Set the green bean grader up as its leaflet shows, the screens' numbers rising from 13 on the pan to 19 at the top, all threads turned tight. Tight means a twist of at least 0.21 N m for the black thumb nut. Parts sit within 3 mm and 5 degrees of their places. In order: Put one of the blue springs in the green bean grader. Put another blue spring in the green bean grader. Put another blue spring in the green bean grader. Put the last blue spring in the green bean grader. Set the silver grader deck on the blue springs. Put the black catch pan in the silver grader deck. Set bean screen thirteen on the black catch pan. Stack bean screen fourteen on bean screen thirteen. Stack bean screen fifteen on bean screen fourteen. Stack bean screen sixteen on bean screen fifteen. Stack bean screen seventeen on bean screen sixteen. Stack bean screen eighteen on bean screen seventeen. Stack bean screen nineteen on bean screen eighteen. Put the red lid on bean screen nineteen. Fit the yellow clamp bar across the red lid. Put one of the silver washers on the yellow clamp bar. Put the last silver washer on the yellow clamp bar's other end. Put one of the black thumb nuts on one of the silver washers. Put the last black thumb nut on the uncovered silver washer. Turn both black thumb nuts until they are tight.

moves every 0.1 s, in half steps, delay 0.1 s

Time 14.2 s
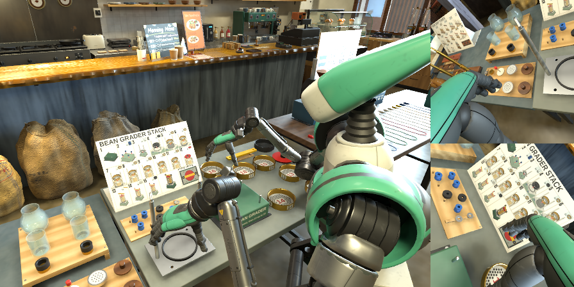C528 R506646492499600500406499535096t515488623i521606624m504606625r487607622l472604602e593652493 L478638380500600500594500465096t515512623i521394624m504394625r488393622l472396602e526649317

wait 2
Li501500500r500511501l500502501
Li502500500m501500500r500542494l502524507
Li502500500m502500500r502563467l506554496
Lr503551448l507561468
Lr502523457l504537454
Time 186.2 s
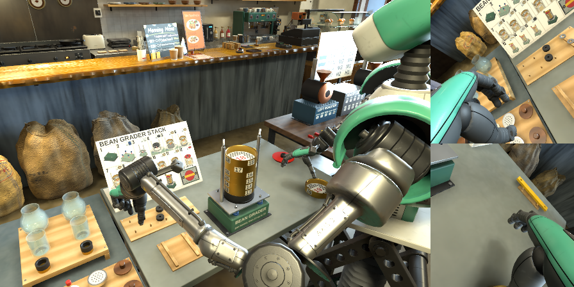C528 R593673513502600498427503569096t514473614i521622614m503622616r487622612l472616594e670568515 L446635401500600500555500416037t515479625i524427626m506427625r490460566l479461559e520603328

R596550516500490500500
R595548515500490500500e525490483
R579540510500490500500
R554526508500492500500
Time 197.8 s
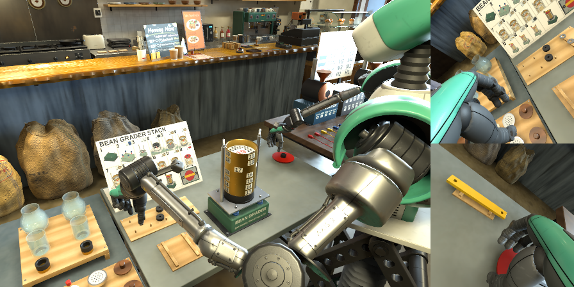C528 R578672571501600499452501588046t515516624i521577625m504577625r487578622l472580609e655575522 L446635401500600500555500416037t515479625i524427626m506427625r490460566l479461559e520603328

R565544583501494501500e483512503
R565540580501492501500e472512506
R554530567
R539518549503496500500
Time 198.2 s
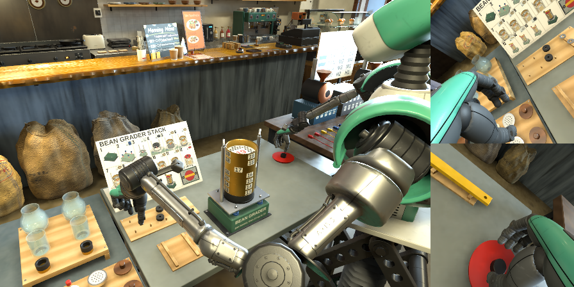C528 R591681588500600499447501585046t515516624i521577625m504577625r487578622l472580609e651578522 L446635401500600500555500416037t515479625i524427626m506427625r490460566l479461559e520603328

R523510528
R513504515
R506502508
hold
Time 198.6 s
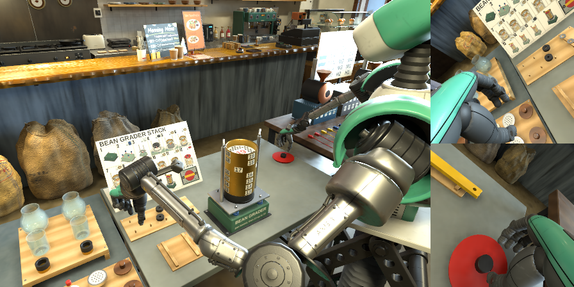C528 R595683593501600500446501584046t515516624i521577625m504577625r487578622l472580609e648580523 L446635401500600500555500416037t515479625i524427626m506427625r490460566l479461559e520603328

hold
hold
R499512496500498500500
R499524493
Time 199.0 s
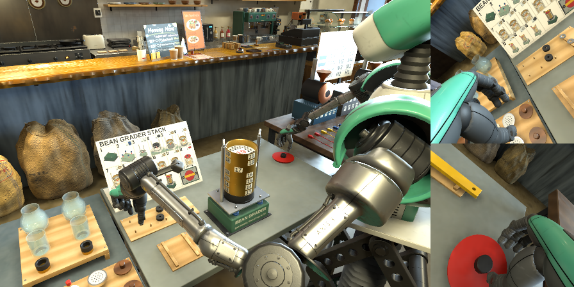C528 R595684594501600500446500584046t515516624i521577625m504577625r487578622l472580609e647580523 L446635401500600500555500416037t515479625i524427626m506427625r490460566l479461559e520603328

R498536490
R501540493501500501500
R499536496
R501528499
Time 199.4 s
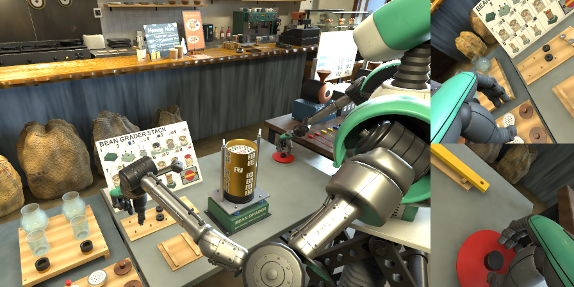C528 R595691592500600500445500584046t515516624i521577625m504577625r487578622l472580609e644584522 L446635401500600500555500416037t515479625i524427626m506427625r490460566l479461559e520603328

R501514501
hold
hold
R500500500t500503500i500498500m500498500r500497500l500498500
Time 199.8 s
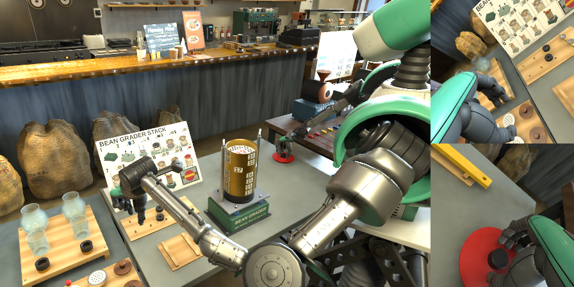C528 R595694592500600500445500584046t515516624i521577625m504577625r487578622l472580609e642587522 L446635401500600500555500416037t515479625i524427626m506427625r490460566l479461559e520603328

Rt500508500i500492500m500492500r500492500l500492500
Rt500512500i500489500m500488500r500488500l500489500
Rt500511500i500489500m500488500r500488500l500489500
Rt500510500i500489500m500489500r500489500l500490500
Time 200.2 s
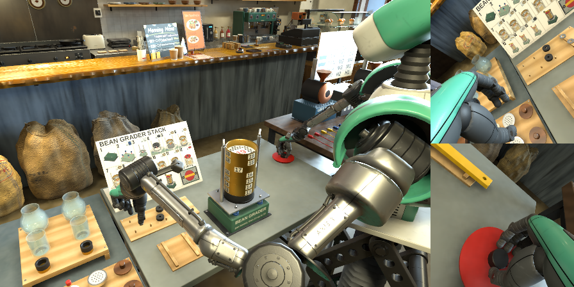C528 R595694592500600500445500584028t515525624i521569625m504568625r487569622l472570609e642587521 L446635401500600500555500416037t515479625i524427626m506427625r490460566l479461559e520603328

Rt500502499i500500499m500501499r500498500l500497500
Rt501511496i500498498m500500498r500501500
Rt502519493i499494497m500498497
Rt501517495
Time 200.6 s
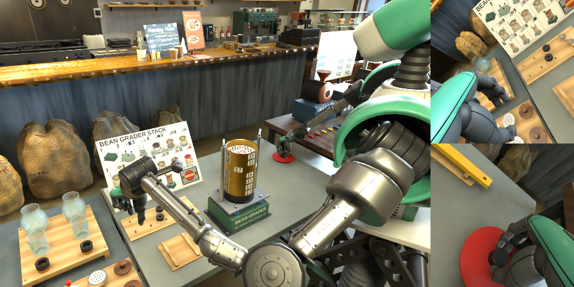C528 R595694592500600500445500584026t515527624i521568625m504568625r487564622l472565609e642587521 L446635401500600500555500416037t515479625i524427626m506427625r490460566l479461559e520603328

Rt500510498m500494499r500498500l500499500
Rt500509498
hold
Rt501511497
R500496500
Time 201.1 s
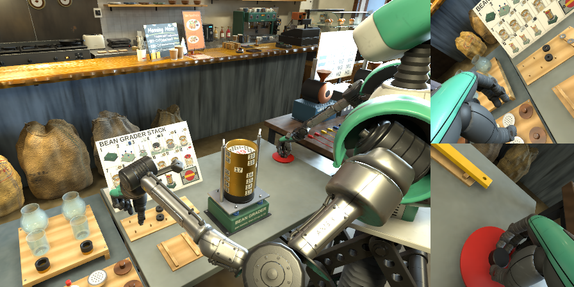C528 R595694592500600500445500584025t515527624i521567625m504567625r487562622l472565609e642587521 L446635401500600500555500416037t515479625i524427626m506427625r490460566l479461559e520603328

R499482499
R494464494
R481450482499502501500
R464444468t500513497m501495498
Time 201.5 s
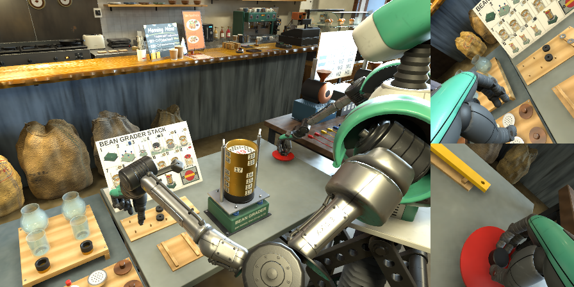C528 R594689591500600500445500584025t515527624i521567625m504567625r487562622l472565609e644585522 L446635401500600499555499416037t515479625i524427626m506427625r490460566l479461559e520603328

R447436454500502500500t501515496i500491498m501494498
R436432443t501517496i500490498
R429430436e518468501
R429432433t501518495i500489497m500492497r500499500l500499500
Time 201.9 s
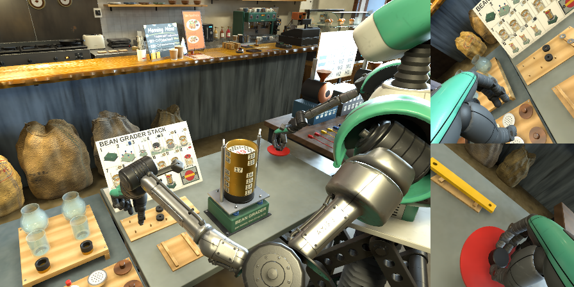C528 R583676581500600500447499585025t515527624i521567625m504567626r487562622l472565609e652578522 L446635401500600499555500416037t515479625i524427626m506427625r490460566l479461559e520603328

R429432433
R431434433
R431430433
R434430433
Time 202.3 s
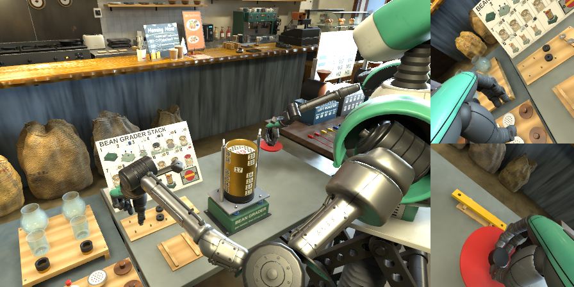C528 R569662567500600501447499585024t515528624i522567625m504567625r487561622l472564609e654574522 L446635401500600499555499416037t515479625i524427626m506427625r490460566l479461559e520603328

R434428433499496499500
R434428433
R437426433499496499500
R440426433499494501500
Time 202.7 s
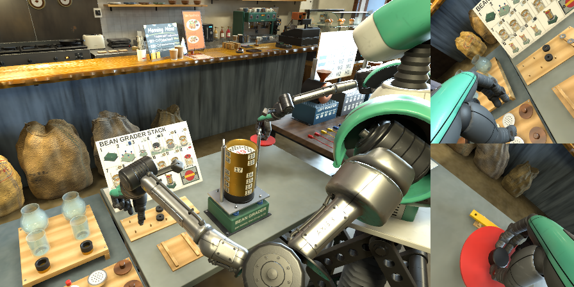C528 R555647554500600501445500584024t515528624i522567625m504567625r487561622l472564609e651572523 L446635401500600499555499416037t515479625i524427626m506427625r490460566l479461559e520603328

R440426433499494501500e466488509
R440426433500494500500
R440426430499494499500
R440428427499492499500
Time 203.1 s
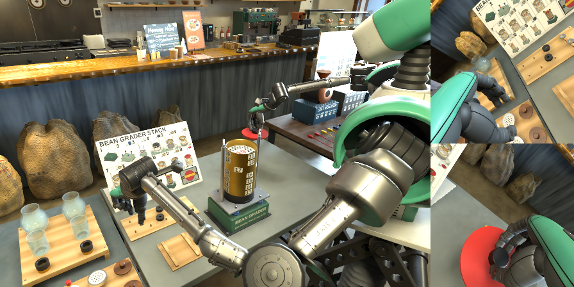C528 R543632539500600501442499581024t515528624i522567625m504567625r487561622l472564609e644571525 L446636401500600499555500416037t515479625i524427626m506427625r490460566l479461559e520603328

R441430426500492500500
R444432423500492500500
R444438420500492500500e431482499
R442444416500492500500
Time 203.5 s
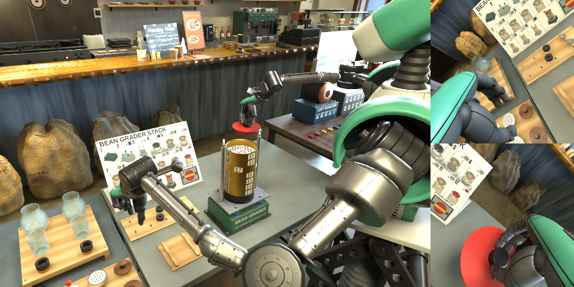C528 R531618524500600500438500578024t515528624i522567625m504567625r487561622l472564609e632569526 L446635401500600499555499416037t515479625i524427626m506427625r490460566l479461559e520603328

R444452409500492500500
R448464402499490499500
R459476396499492499500
R475490391499494501500e435494481
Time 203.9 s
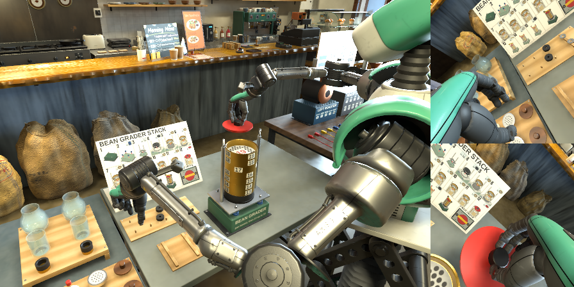C528 R520609504500600500433500574024t515528624i522567625m504567625r487561622l472564609e616566524 L446635401500600499555499416037t515479625i524427626m506427625r490460566l479461559e520603328

R497502394499496501500e446496481
R517510402e462502485
R525512426e474506489
R524506453
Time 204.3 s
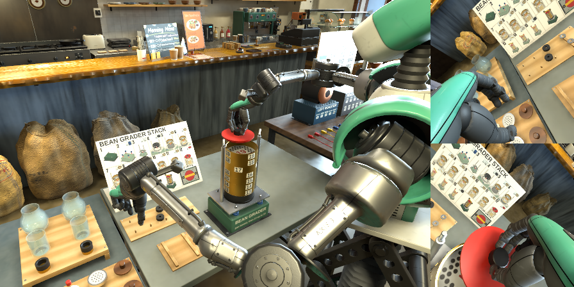C528 R520610483500600500431500573024t515528624i522567625m504567625r487561622l472564609e604566520 L446635401500600500555499416037t515479625i524427626m506427625r490460566l479461559e520603328

R517504477
R507502490
R501500496
hold
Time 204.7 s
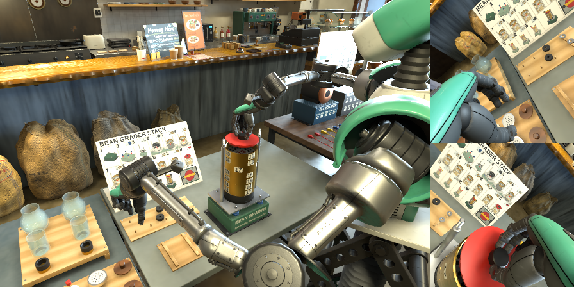C528 R523611478500600500431500573024t515528624i522567625m504567625r487561622l472564609e603567520 L446635401500600499555499416037t515479625i524427626m506427625r490460566l479461559e520603328

R501498499500502500500
hold
hold
R499510501501500499500
R499522501
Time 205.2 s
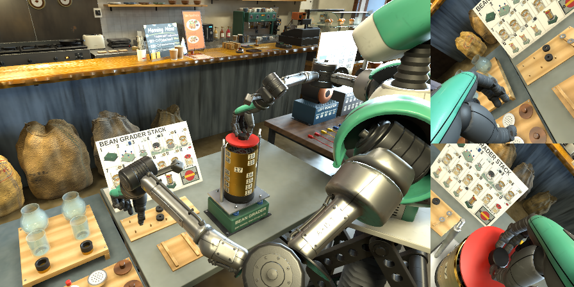C528 R523611478500600500432500573024t515528624i522567625m504567625r487561622l472564609e602567519 L446635401500600500555500416037t515479625i524427626m506427625r490460566l479461559e520603328

R499526501
R500520500
R500516500
R500512500
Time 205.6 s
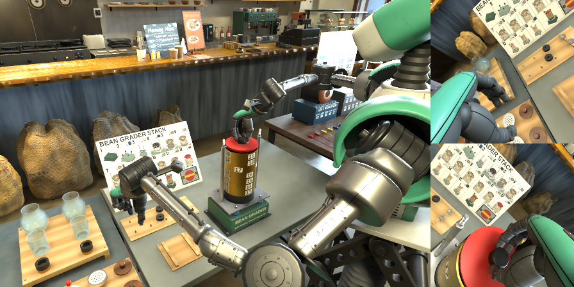C528 R522615479500600500432500573024t515528624i522567625m504567625r487561622l472564609e602569519 L446636401500600500555500416037t515479625i524427626m506427625r490460566l479461559e520603328

R500508500
R500504500
hold
hold
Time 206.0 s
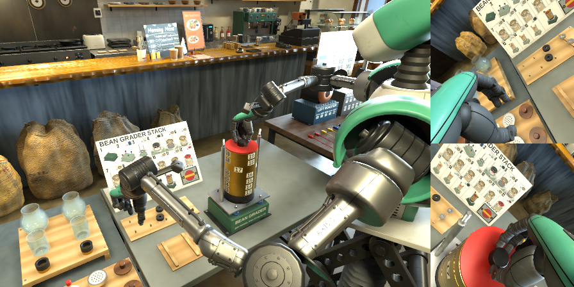C528 R522617478500600500432500573025t515527624i521567625m504567625r487561622l472564609e602570519 L446635401500600500555500416037t515479625i524427626m506427625r490460566l479461559e520603328

hold
Rt500509498i499495499m501496499
Rt500499500i500499500m500499500
Ri500501500m500501500r500501500l500501500
Rt500499500i500502500m500502500r500502500l500502500
Rt500499500i500502500m500503500r500503500l500503500
Rt500498500i500503500m500503500r500504500l500504500
Rt500493500i500507500m500506500r500510500l500511500
Ri500505500r500511500l500511500
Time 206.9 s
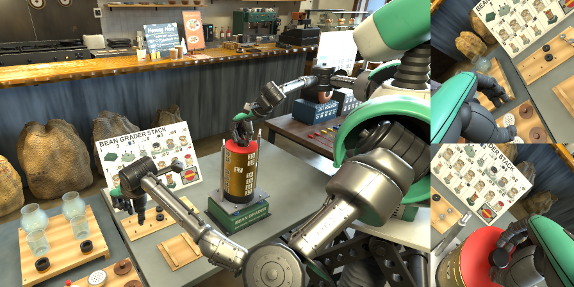C528 R522617478500600500432500573032t515524624i522570625m504571626r487565622l472568609e602570519 L446635401500600500555500416037t515479625i524427626m506427625r490460566l479461559e520603328

Rr500509500
R500500500i499501500
Rl501501500
hold
R500490500
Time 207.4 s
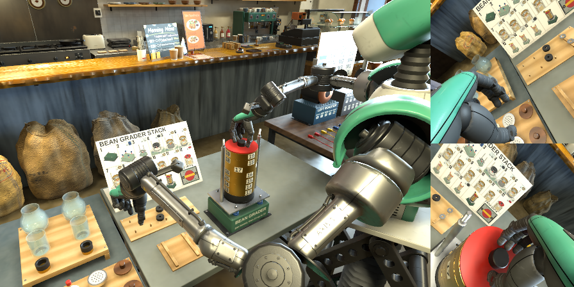C528 R522617478500600500432500573042t515518624i521575625m504575626r487576622l472578609e602570519 L446635401500600500555500416037t515479625i524427626m506427625r490460566l479461559e520603328

R500472500
R501460504i500501500m500501500r500501500l500501500
R503456511
R505464530501498501500e523478511
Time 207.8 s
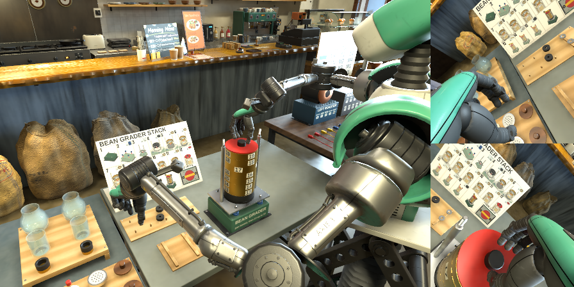C528 R522613479500600500432500573042t515518624i521575625m504575626r487576622l473578610e602568519 L446635401500600500555500416037t515479625i524427626m506427625r490460566l479461559e520603328

R506478551
R508498575499498501500
R511516595496498501500
R511534603497500503500
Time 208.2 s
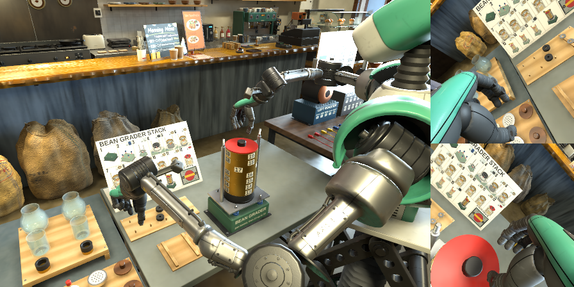C528 R523608488499600501431499572043t515518624i521576625m504576626r487577622l473579610e609566522 L446635401500600500555500416037t515479625i524427626m506427625r490460566l479461559e520603328

R510542602499502504500
R510552596497502503500e558510509
R508556595497504503500
R505560592499504504500
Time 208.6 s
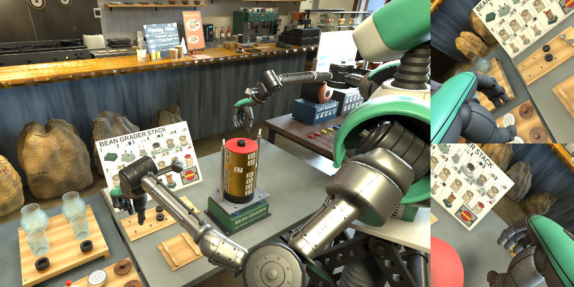C528 R525617509498600498431500573043t515518624i521576625m504576626r487577622l473579610e623569525 L446635401500600500555500416037t515479625i524427626m506427625r490460566l479461559e520603328

R507564590499506504500
R508564589497506503500
R507564588499506504500
R505566586500506503500
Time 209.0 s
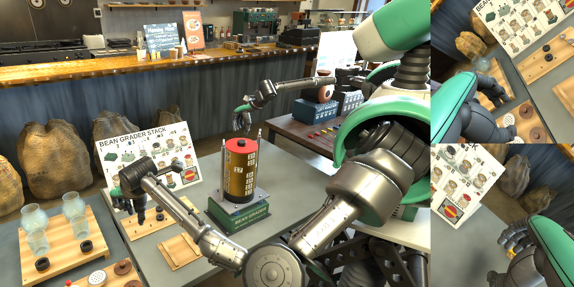C528 R526630528496600496434500575043t515518624i521576625m504576626r487577622l473579610e629572525 L446635401500600500555500416037t515479625i524427626m506427625r490460566l479461559e520603328

R505568586500508503500
R505566586499508504500e491516497
R505568586499508504500e483512497
R505566586500508503500e477520495
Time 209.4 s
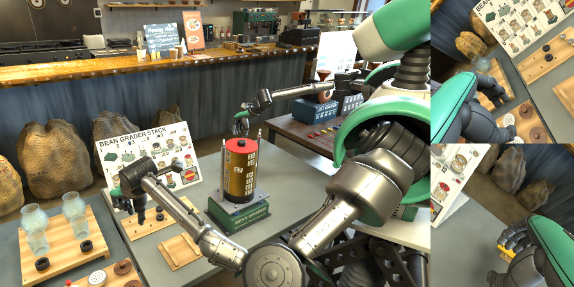C528 R527644547494600495437500578043t515518624i521576625m504576626r487577622l473579610e630576525 L446635401500600500555500416037t515479625i524427626m506427625r490460566l479461559e520603328

R504568585499508501500e469528492
R504566582499508501500e466526489
R504562579500506503500
R502550566500506503500
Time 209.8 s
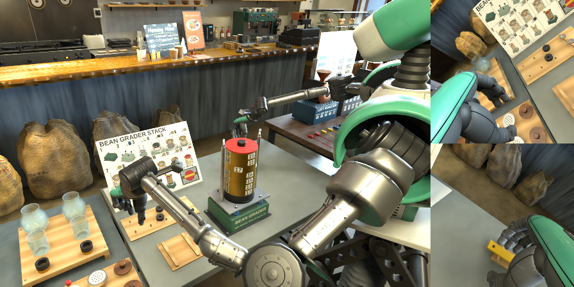C528 R529658565493600494442501581043t515518624i521576625m504576626r487577622l473579610e623581523 L446636401500600499555500416037t515479625i524427626m506427625r490460566l479461559e520603328

R501536545
R499520524
R499508510501502501500
R499502504
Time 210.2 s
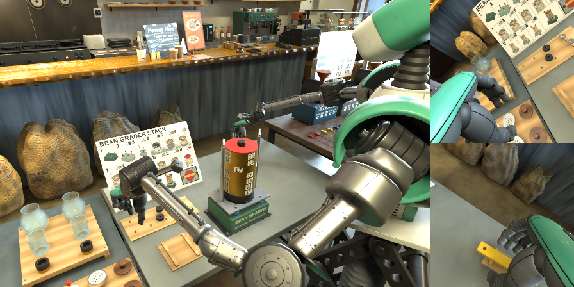C528 R529666575492599494443501583043t515518624i521576625m504576626r487577622l473579610e617585521 L446635401500600499555500416037t515479625i524427626m506427625r490460566l479461559e520603328

hold
hold
hold
L500502500
R499498499 L500506500
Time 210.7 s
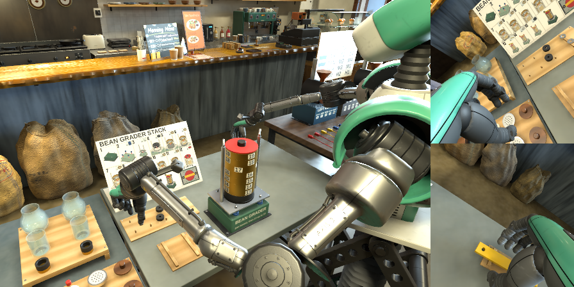C528 R529666576491599494444500583043t515518624i521576625m504576626r487577622l473579610e616586521 L446635401500600500555500416037t515479625i524427626m506427625r490460566l479461559e520603328

Re507506507 L500514500e500518503
R500496500e513510510 L500520500e499528501
Re516516513 L501530501e497534500
Re516514513 L500528500e499532499
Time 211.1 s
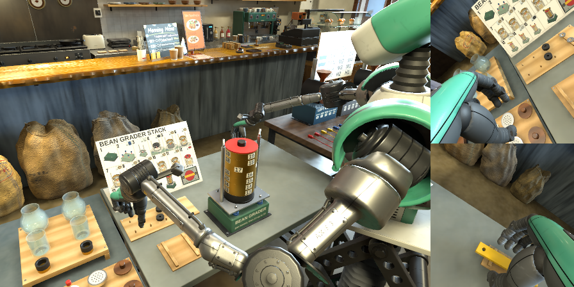C528 R529666576492599494444500583043t515518624i521576625m504576626r487577622l473579610e617587522 L446639401500600500555499416037t515479625i524427626m506427625r490460566l479461559e520606328

Re516520513 L501536499e497538500
R500496500e517522514 L501538499e496542499
Re517526514 L500540500e496544499
Re516526513 L500542500e496544499
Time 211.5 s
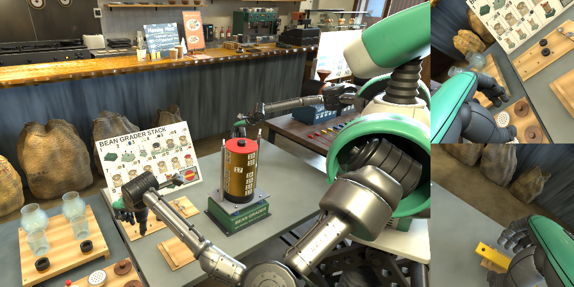C528 R529666576491599494444500583043t515518624i521576625m504576626r487577622l473579610e620591524 L446646401500600499555499416037t515479625i524427626m506427625r490460566l479461559e520614327

Re514526511 L500542500e496542499
Re511526511 L500540500e496542499
R500498500e511526511 L500536500e494542497
Re511528511 L500534500e493540496
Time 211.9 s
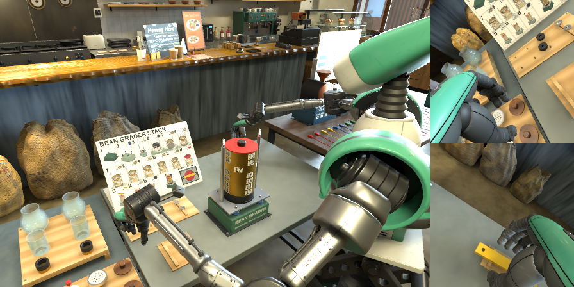C528 R529666576491599494444500583043t515518624i521576625m504576626r487577622l473579610e624596527 L446655401500600500555499416037t515479625i524427626m506427625r490460566l479461559e519623327

R500500500e510526510 L500530500e494536497
R500500500e507520507 L500524500e496528499
Re504514504 L501516499e497520497
L501510499e499512499
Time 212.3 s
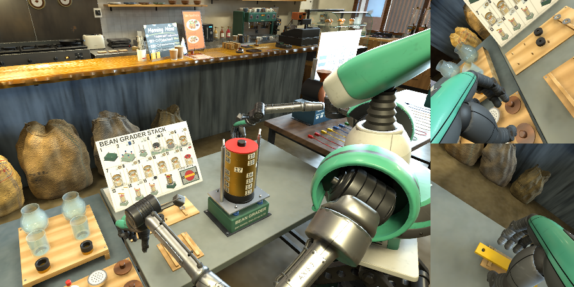C528 R529666576491599494444500583043t515518624i521576625m504576626r487577622l473579610e626602529 L446662401500600499555499416037t515479625i524427626m506427625r490460566l479461559e518631326

hold
hold
hold
R500504500
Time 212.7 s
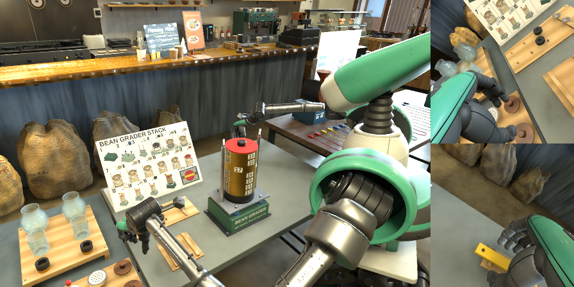C528 R529666576491599494444500583043t515518624i521576625m504576626r487577622l473579610e626602529 L446663401500600500555500416037t515479625i524427626m506427625r490460566l479461559e518632326

hold
hold
R504510510
R510522524
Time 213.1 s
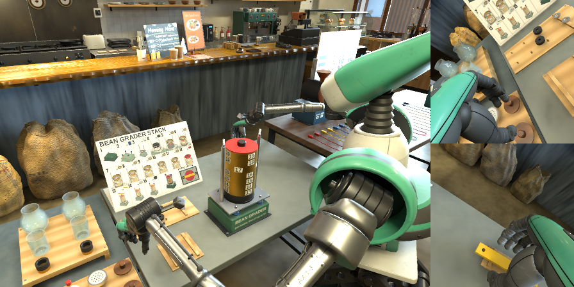C528 R529666576491599494444500583043t515518624i521576625m504576626r487577622l473579610e626603529 L446663401500600500555500416037t515479625i524427626m506427625r490460566l479461559e518632326

R519540544
R525554561
R526560568
R526558568
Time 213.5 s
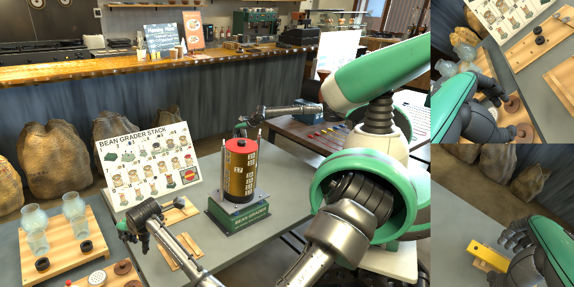C528 R532673584492599494444501583043t515518624i521576625m504576626r487577622l473579610e624605528 L446663401500600500555500416037t515479625i524427626m506427625r490460566l479461559e518632326

R522546552
R516532535
R506516520
R503508511
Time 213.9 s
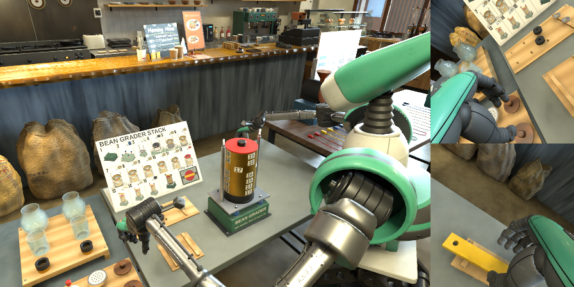C528 R536683595492599494444501583043t515518624i521576625m504576626r487577622l473579610e618611527 L446663401500600500555500416037t515479625i524427626m506427625r490460566l479461559e518632326

hold
R501500501
hold
hold
hold
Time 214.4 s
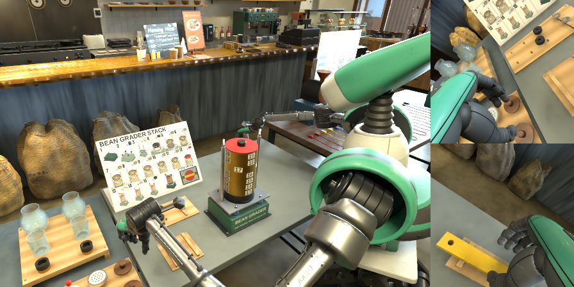C528 R537684596491599494444500583043t515518624i521576625m504576626r487577622l473579610e616611526 L446663401500600500555500416037t515479625i524427626m506427625r490460566l479461559e518632326

R501520496500502500500
R501540493500504500500
R501550493
R500544497
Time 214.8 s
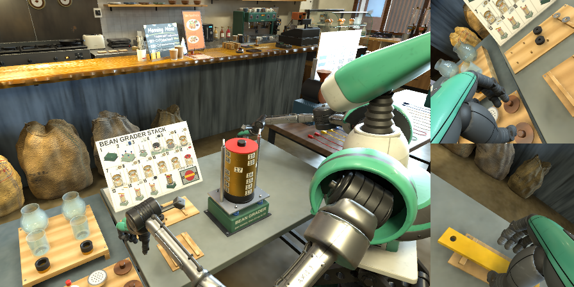C528 R537690596491599494446500584043t515518624i521576625m504576626r487577622l473579610e615613526 L446663401500600500555500416037t515479625i524427626m506427625r490460566l479461559e518632326

R501526499
hold
R500500500
Rt500503500i500497500m500497500r500497500l500499500
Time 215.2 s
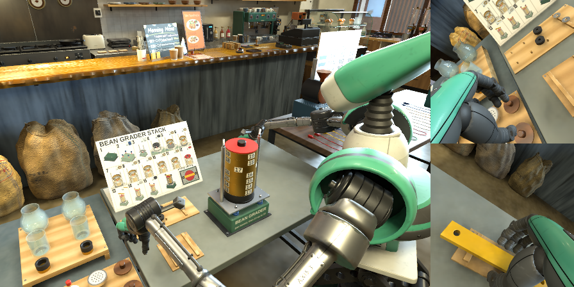C528 R537694595491599494446500584043t515518624i521576625m504576626r487577622l473579610e613616525 L446663401500600500555500416037t515479625i524427626m506427625r490460566l479461559e518632326

Rt500509500i500492500m500491500r500491500l500493500
Rt500512500i500488500m500487500r500488500l500490500
Rt500511500i500488500m500487500r500488500l500490500
Rt500510500i500490500m500494500r500494500l500489500
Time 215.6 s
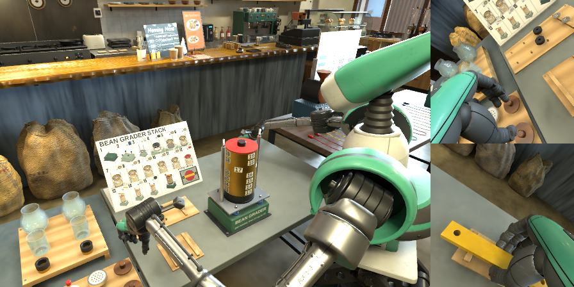C528 R537694595491599494446500584025t515526625i521567626m504567626r487567622l472571610e613616524 L446663401500600500555500416037t515479625i524427626m506427625r490460566l479461559e518632326

Rt500505498i500498499m500498498r500499500
Rt501517494i500494497m500497497r500497499
Rt502527489i500488495m500493496r501496499
Rt502529489i499486495
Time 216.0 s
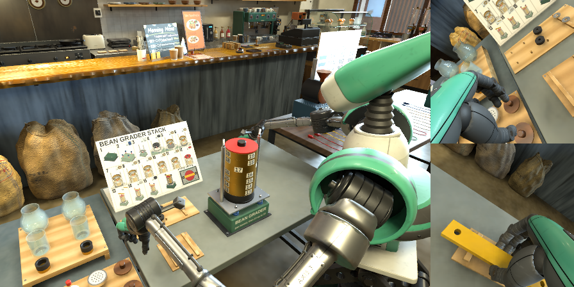C528 R537694595491599494446500584023t516527624i521566625m504565625r487565622l472562610e613616524 L446663401500600500555500416037t515479625i524427626m506427625r490460566l479461559e518632326

Ri499485495m501491497r501496499
Rt501527491i499484495r500495498
hold
hold
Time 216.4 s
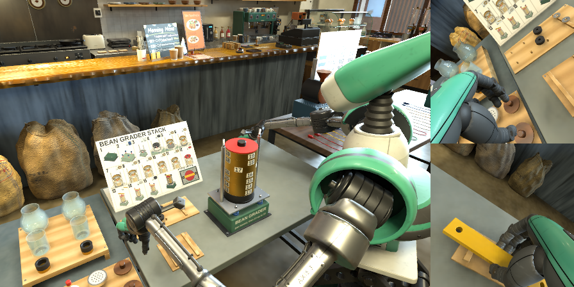C528 R537694595491599494446500584022t516528624i520566625m504565625r487564622l472562610e613616524 L446663401500600500555500416037t515479625i524427626m506427625r490460566l479461559e518632326

R500482500
R500466497
R496456484
R493454465e538466515
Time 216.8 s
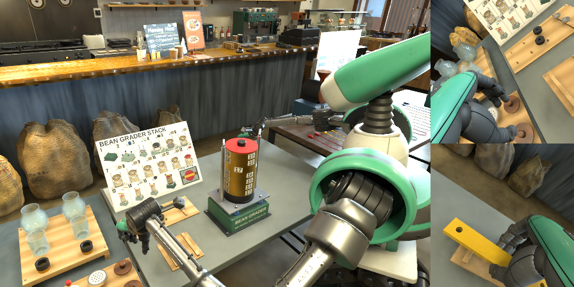C528 R537690595491599494446500584022t516528624i520566625m504565625r487564622l472562610e615615525 L446663401500600499555499416037t515479625i524427626m506427625r490460566l479461559e518632326

R488448444
R485442427500500500500
R479436415
R479432413
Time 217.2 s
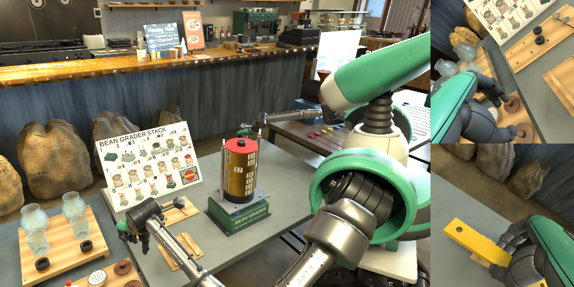C528 R534680583491599495446499584022t516528624i520566625m504565625r487563622l472562610e624608528 L446663401500600500555499416037t515479625i524427626m506427625r490460566l479461559e518632326

R479432415t500527490r501497499
R481432417
R481430417
R479428415e503478503
